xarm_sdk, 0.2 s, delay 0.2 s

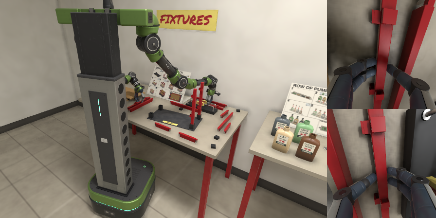R 570 -597 760, -15 10 -98, -94 30 18, 19, tips 0 -18 145, 12 18 146, -12 19 146. L 424 5 760, -9 -14 -99, -28 -95 16, 19, tips 0 18 146, 12 -18 146, -12 -18 146. Base. Camera -1056 -680 1477, 86 27 -44, 30 -95 1
right.set_servo_cartesian([569.7, -597.1, 760.2, 169.7, 3.0, -108.4])
right.set_gripper_position(130)
right.move_thumb(0.0, -17.9, 145.3)
right.move_index(11.5, 17.9, 146.2)
right.move_middle(-11.5, 18.9, 145.9)
left.set_servo_cartesian([423.9, 4.9, 760.2, 170.8, 2.6, -16.9])
left.set_gripper_position(126)
left.move_thumb(0.0, 17.6, 145.6)
left.move_index(11.5, -18.2, 146.3)
left.move_middle(-11.5, -18.1, 146.3)
base.move(0.0, 0.0, 0.0)

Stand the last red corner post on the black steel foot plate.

right.set_servo_cartesian([569.4, -596.8, 772.0, 169.7, 3.0, -108.4])
right.set_gripper_position(126)
right.move_thumb(0.0, -19.3, 145.3)
right.move_index(11.5, 18.7, 146.3)
right.move_middle(-11.5, 14.0, 147.0)
left.set_servo_cartesian([423.8, 5.5, 772.8, 170.8, 2.6, -16.9])
left.set_gripper_position(0)
left.move_thumb(0.0, -8.3, 132.5)
left.move_index(11.5, 0.4, 139.4)
left.move_middle(-11.5, 0.5, 139.4)
base.move(-0.1, 0.0, 0.0)
